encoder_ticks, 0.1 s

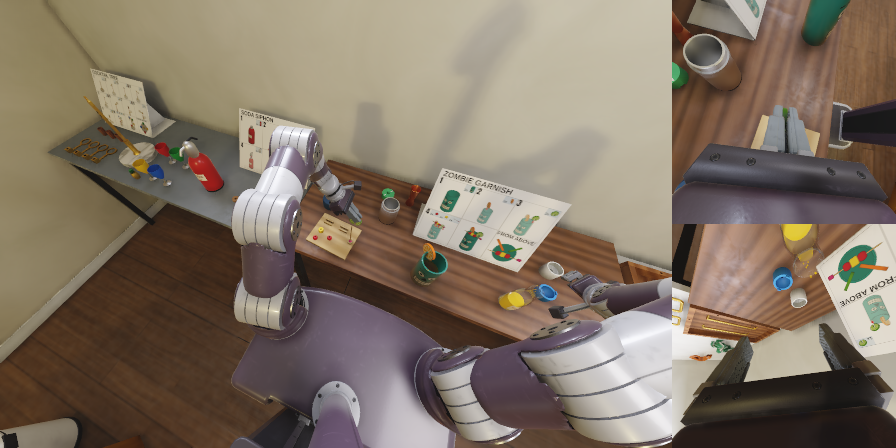R joints 46 23 22 111 -13 -18 8, 415 -528 253, 51 -42 -75, 63 77 -1, 93. L joints 12 36 39 77 -127 -51 -143, 472 134 158, 2 -62 -78, -100 -3 0, 7. Torso joints 854. Base. Camera 7 25 856, 49 21 -84, 38 -92 0
2567,2308,2295,3311,1898,1849,2135,93,2183,2453,2495,2920,601,1473,422,7,854,0,0,2048

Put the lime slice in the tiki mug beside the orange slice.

2567,2308,2294,3311,1898,1849,2135,93,2131,2336,2521,3013,683,1514,464,8,854,0,0,2048
